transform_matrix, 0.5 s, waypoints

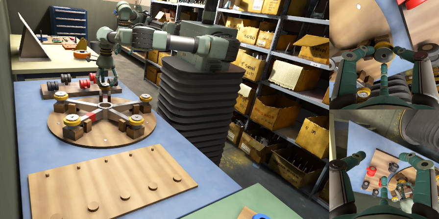R 365 -360 221, 0 0 -100, -4 100 0, 82, tips 0 -54 147, 40 23 147, -40 23 147. L 508 -123 104, 2 -1 -100, 14 -99 1, 50, tips 0 32 147, 28 -17 147, -29 -16 146. Base. Camera 710 1035 523, -40 -81 -42, -91 39 12
right matrix: -0.999 -0.039 0.001 0.365 -0.039 0.999 0.003 -0.360 -0.002 0.003 -1.000 0.221; gripper: 0.082; thumb: 0.000 -0.054 0.147; index: 0.040 0.023 0.147; middle: -0.040 0.023 0.147
left matrix: 0.990 0.138 0.017 0.508 0.138 -0.990 -0.010 -0.123 0.015 0.012 -1.000 0.104; gripper: 0.050; thumb: 0.000 0.032 0.147; index: 0.028 -0.017 0.147; middle: -0.029 -0.016 0.146
base: 0.000 0.000 0.000

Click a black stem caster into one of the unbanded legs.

right matrix: -0.971 -0.237 -0.003 0.364 -0.237 0.971 -0.003 -0.360 0.004 -0.002 -1.000 0.221; gripper: 0.064; thumb: 0.000 -0.044 0.147; index: 0.038 0.022 0.147; middle: -0.038 0.022 0.147
left matrix: 0.983 0.182 0.016 0.496 0.182 -0.983 -0.007 -0.086 0.015 0.010 -1.000 0.140; gripper: 0.051; thumb: 0.000 0.033 0.147; index: 0.029 -0.017 0.147; middle: -0.028 -0.016 0.146
